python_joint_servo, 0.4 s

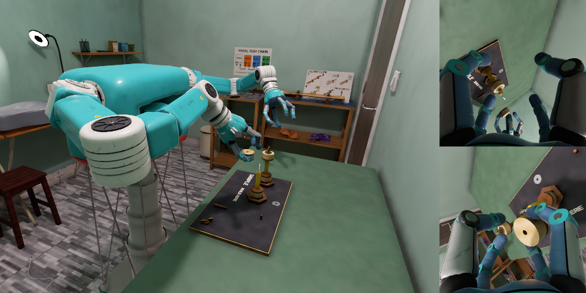R joints 77 49 -62 128 53 -72 -75, 449 -49 193, 56 43 -70, -83 25 -50, 40, tips 0 -22 120, 32 0 123, 0 32 123, -20 0 120. L joints 43 70 -22 119 -97 67 82, 488 252 209, 49 -49 -72, 81 55 18, 77, tips 0 45 123, 45 0 123, 0 -45 123, -44 0 123. Torso joints 442. Base. Camera 603 -717 469, -33 87 -37, 93 37 3
right.servo_j([1.336, 0.853, -1.075, 2.240, 0.922, -1.258, -1.304])
right.gripper.move(0.040)
right.move_thumb(0.000, -0.022, 0.120)
right.move_index(0.032, 0.000, 0.123)
right.move_middle(0.000, 0.032, 0.123)
right.move_ring(-0.020, 0.000, 0.120)
left.servo_j([0.745, 1.227, -0.392, 2.081, -1.687, 1.162, 1.423])
left.gripper.move(0.077)
left.move_thumb(0.000, 0.045, 0.123)
left.move_index(0.045, 0.000, 0.123)
left.move_middle(0.000, -0.045, 0.123)
left.move_ring(-0.044, 0.000, 0.123)
torso.move(0.442)
base.move(0.000, 0.000, 0.000)

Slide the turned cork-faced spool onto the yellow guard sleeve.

right.servo_j([1.359, 0.734, -1.119, 2.065, 0.899, -1.221, -1.352])
right.gripper.move(0.025)
right.move_thumb(0.000, -0.022, 0.121)
right.move_index(0.020, 0.000, 0.119)
right.move_middle(0.000, 0.020, 0.119)
right.move_ring(-0.020, 0.000, 0.119)
left.servo_j([0.746, 1.227, -0.393, 2.081, -1.687, 1.163, 1.424])
left.move_thumb(0.000, 0.045, 0.124)
left.move_index(0.046, 0.000, 0.123)
